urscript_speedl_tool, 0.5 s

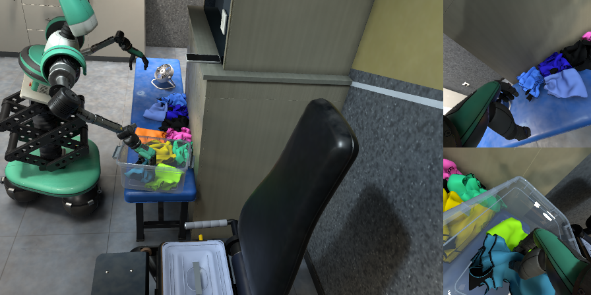R -230 1212 1447, 0 100 0, 100 0 -3, 5, tips 16 31 125, 22 51 126, 4 50 126, -12 49 121, -28 52 110. L -409 1045 2184, 1 100 0, -96 1 -28, 72, tips 15 -3 125, 21 -90 125, 4 -90 125, -12 -91 122, -28 -92 108. Base. Camera 1300, 7 59 80, 99 -11 0

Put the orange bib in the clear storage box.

speedl(in_tool([-0.001, 0.000, -0.092, 0.00, 0.00, 0.00]), a=5) # right
rq_move(59) # right
set_thumb([-0.006, -0.117, 0.023]) # right
set_index([0.000, 0.104, 0.009]) # right
set_middle([0.001, 0.085, 0.003]) # right
set_ring([0.002, 0.074, -0.002]) # right
set_little([0.007, 0.065, -0.008]) # right
speedl(in_tool([0.000, 0.000, 0.000, 0.00, 0.00, 0.00]), a=5) # left
rq_move(64) # left
set_thumb([0.000, 0.000, 0.000]) # left
set_index([0.000, 0.000, 0.000]) # left
set_middle([0.000, 0.000, 0.000]) # left
set_ring([0.000, 0.000, 0.000]) # left
set_little([0.000, 0.000, 0.000]) # left
set_base([0.000, 0.000, 0.000])
